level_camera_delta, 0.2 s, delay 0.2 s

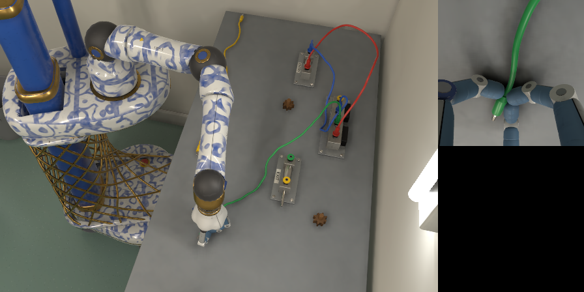R -25 1176 545, -1 100 1, 62 1 -79, 6, tips 0 -17 131, 2 2 131, -11 6 130. Base. Camera 1174, 0 82 58, 100 0 0

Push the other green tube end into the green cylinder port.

R500500500500500500494t500511495i489492491m511493492 B500500500
